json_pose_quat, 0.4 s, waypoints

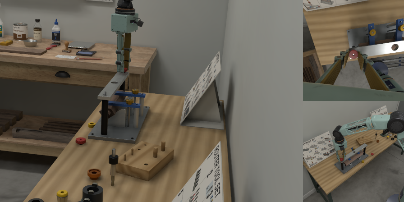R 852 105 1060, 1 -1 -100, -64 -77 0, 38. Camera 386 -1909 1558, 28 91 -30, 96 -27 6
{"arm": {"position": [0.852, 0.105, 1.060], "rotation": [0.002, 0.940, -0.340, 0.004], "gripper": 0.038}}

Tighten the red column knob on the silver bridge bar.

{"arm": {"position": [0.851, 0.106, 1.060], "rotation": [-0.001, 0.787, -0.617, 0.001], "gripper": 0.029}}
